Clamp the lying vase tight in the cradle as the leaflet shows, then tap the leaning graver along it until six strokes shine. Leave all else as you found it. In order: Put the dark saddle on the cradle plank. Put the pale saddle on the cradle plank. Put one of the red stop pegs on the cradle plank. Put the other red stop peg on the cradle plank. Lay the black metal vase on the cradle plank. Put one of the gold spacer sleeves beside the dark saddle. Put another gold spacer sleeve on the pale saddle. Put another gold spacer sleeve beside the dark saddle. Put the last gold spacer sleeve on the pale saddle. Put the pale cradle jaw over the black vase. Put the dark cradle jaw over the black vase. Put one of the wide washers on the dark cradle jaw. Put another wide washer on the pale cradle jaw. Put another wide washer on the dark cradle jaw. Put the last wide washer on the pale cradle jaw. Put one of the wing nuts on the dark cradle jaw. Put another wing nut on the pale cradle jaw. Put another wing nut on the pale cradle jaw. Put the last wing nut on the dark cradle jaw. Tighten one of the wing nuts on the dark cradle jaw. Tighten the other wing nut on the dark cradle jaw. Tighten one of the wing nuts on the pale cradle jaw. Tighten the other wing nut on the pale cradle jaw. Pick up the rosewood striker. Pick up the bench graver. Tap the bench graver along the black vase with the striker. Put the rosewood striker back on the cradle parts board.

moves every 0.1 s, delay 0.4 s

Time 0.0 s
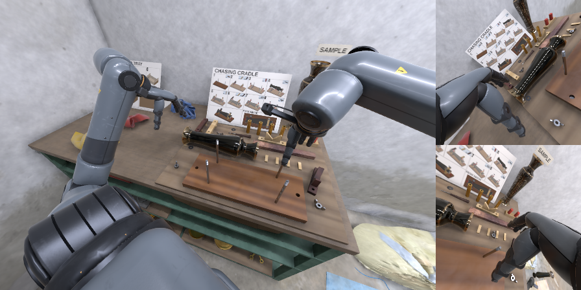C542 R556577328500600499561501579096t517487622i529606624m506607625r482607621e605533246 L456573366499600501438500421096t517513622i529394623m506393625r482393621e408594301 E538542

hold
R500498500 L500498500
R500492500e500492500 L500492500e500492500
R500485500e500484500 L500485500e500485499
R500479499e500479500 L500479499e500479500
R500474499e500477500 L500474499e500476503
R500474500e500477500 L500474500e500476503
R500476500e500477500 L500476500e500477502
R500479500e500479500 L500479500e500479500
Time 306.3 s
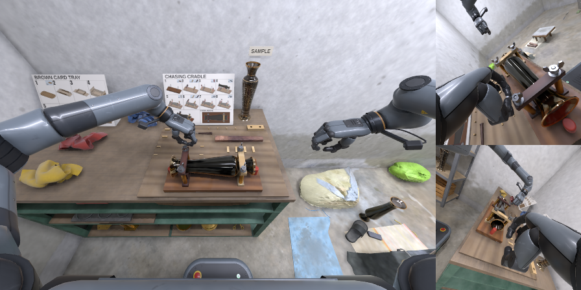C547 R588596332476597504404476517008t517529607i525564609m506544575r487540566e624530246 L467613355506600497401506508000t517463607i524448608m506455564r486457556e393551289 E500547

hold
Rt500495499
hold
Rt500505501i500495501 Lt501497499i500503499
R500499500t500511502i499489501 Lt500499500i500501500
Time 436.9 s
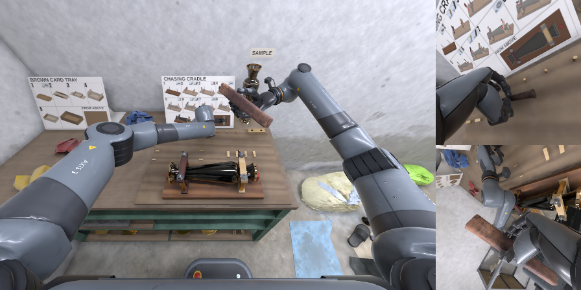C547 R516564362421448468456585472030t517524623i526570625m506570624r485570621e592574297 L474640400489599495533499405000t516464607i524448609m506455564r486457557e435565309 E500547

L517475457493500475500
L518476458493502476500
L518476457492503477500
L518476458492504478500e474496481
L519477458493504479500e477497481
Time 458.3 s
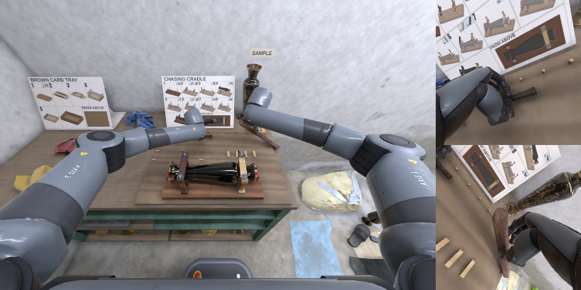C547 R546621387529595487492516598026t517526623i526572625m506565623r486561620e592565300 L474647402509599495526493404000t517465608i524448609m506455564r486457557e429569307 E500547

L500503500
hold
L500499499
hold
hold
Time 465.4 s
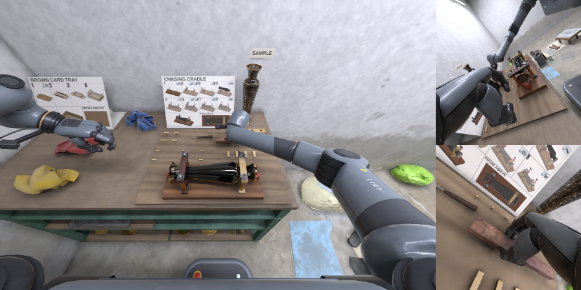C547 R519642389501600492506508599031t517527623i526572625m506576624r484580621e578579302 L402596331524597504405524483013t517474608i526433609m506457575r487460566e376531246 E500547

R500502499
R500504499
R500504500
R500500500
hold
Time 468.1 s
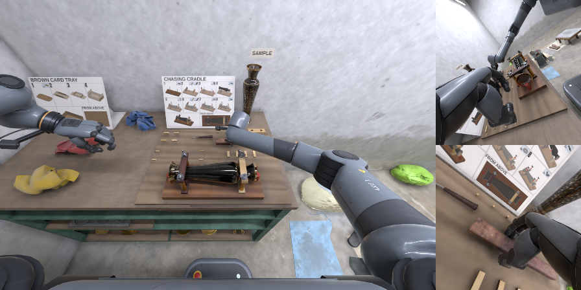C547 R519643389501600492506508599046t516515623i526578625m506579624r484580621e578580301 L402596331524597504405524483013t517474608i526433609m506457575r487460566e376531246 E500547

R528468475503481503500
R537474468504477504500e560482466
R541476466504476504500
R541477466504476504500
R539478466503476504500
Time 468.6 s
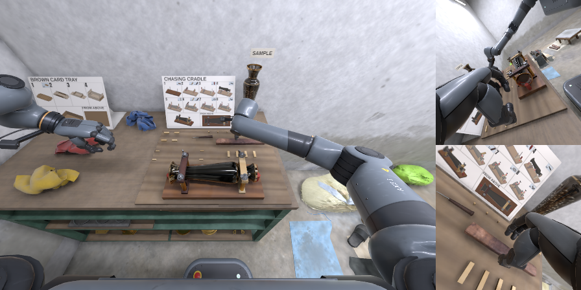C547 R524626385501600493496507600046t516516623i526578625m506578625r485579621e586575300 L402597331524597504405524482013t517474608i526433609m506457575r487460566e376531246 E500547

R539478466503475504500
R541478466503475504500
R541478466503476504500
R541478466504476504500
R540479467504476504500
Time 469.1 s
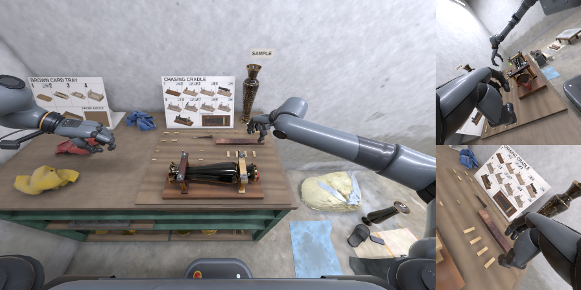C547 R544614368495600501454497588046t516516623i526578625m506578625r485579621e614564279 L402597331524597504405524483013t517474608i526433609m506457575r487460566e376531246 E500547

R540478467503476504500
R540477467503476504500
R540477467503476504500
R535480471503478504500
R529483476502482504500
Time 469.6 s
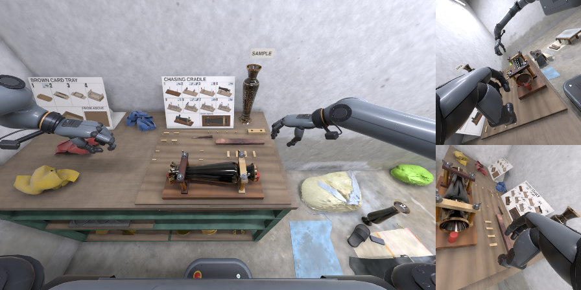C547 R566602350487599505421486559046t516516623i526578625m506578625r485579621e626544256 L402597331524597504405524483013t517474608i526433609m506457575r487460566e376531246 E500547

R522487482501486503500
R516491488501491502500
R511496493500494501500
R507497495500496500500
hold
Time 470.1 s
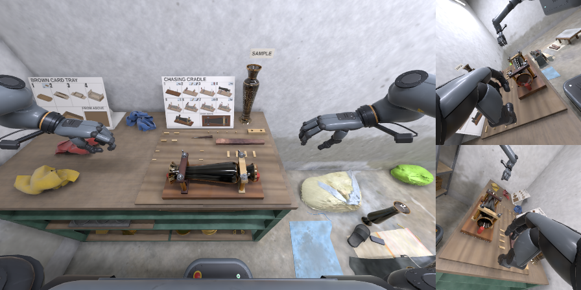C547 R584591335478597505406478525046t516516623i526578625m506578625r485579621e625532245 L402597331524597504405524483013t517474608i526433609m506457575r487460566e376531246 E500547

R501499499
hold
hold
hold
hold
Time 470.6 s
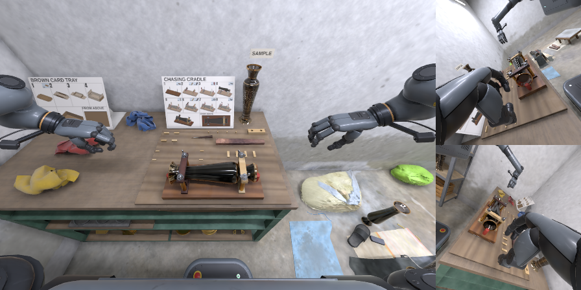C547 R587589332477597505404476516046t516516623i526578625m506578625r485579621e625531244 L402597331524597504405524483013t517474608i526433609m506457575r487460566e376531246 E500547

hold
hold
hold
hold
hold
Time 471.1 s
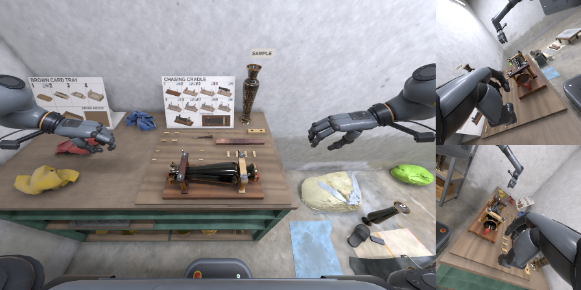C547 R588589332477597504404476516046t516516623i526578625m506578625r485579621e625531244 L402597331524597504405524483013t517474608i526433609m506457575r487460566e376531246 E500547

hold
hold
hold
hold
hold
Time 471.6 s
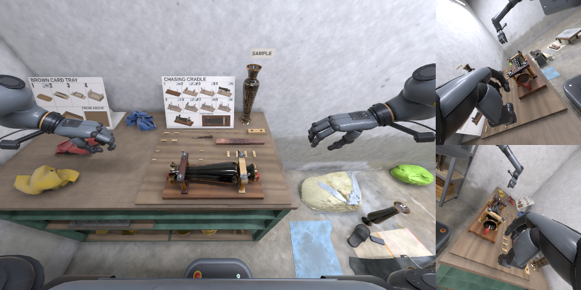C547 R588589332477597504404476516046t516516623i526578625m506578625r485579621e625531244 L402597331524597504405524483013t517474608i526433609m506457575r487460566e376531246 E500547

done
